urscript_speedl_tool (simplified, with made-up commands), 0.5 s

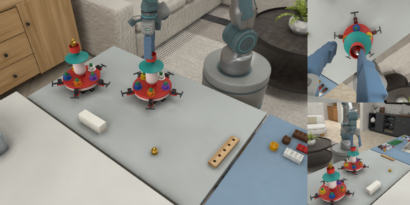R -32 638 1046, -1 100 1, 15 -1 99, 57. Base. Camera 1640, -2 67 74, 100 3 0

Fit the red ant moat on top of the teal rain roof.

speedl(in_tool([0.001, -0.016, -0.001, 0.00, 0.00, 0.00]), a=5)
rq_move(92)
set_base([-0.001, -0.001, -0.003])
